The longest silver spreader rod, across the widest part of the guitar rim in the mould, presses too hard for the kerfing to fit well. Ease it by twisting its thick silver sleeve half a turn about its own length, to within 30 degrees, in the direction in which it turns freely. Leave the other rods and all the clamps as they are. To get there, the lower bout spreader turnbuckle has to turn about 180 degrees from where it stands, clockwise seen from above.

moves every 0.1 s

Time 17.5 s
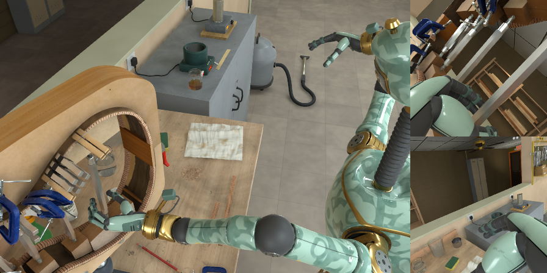C540 R577625486418556487481494598081t513490603i518589604m503590605e635652486 L441662388435492575576497565027t513480605i518441606m503441605e530642352

L502500502501469497500
L503500501501472498500
L502500500502477498500
L501501498502483498500
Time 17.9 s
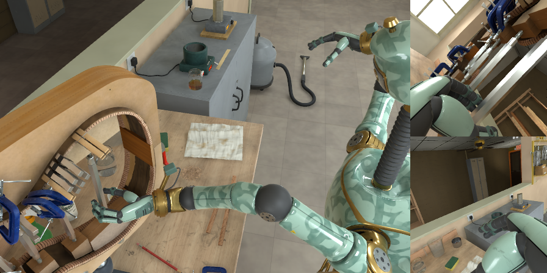C540 R577625487418556487481494598081t513490603i518589604m503590605e635652486 L440662388408494538538495592027t513480605i518441606m503441605e532644368

L501501498501490499500
L502500498501495500500
L502500498
hold
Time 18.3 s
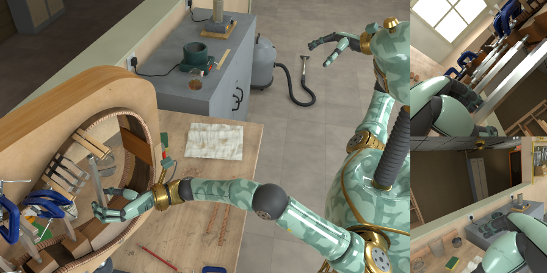C540 R577625486418556487481494598081t513490603i518589604m503590605e635652486 L440663388404495528528493596027t513480605i518441606m503441605e532647371

L502500498500500500500
Lt500497500i500503500m500502500
Lt500494500i500506500m500505500
Li500506500m500505500
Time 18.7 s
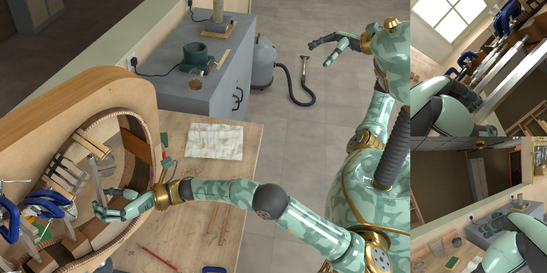C540 R577625486418556487481494598081t513490603i518589604m503590605e635652486 L440663388404495528528493596024t513479605i518443606m503442605e532647371

Lt500494500i500506500m500505500
Lt500494500i500506500m500505500
Lt500494500i500502500m500505500
Lt500494499m500506499
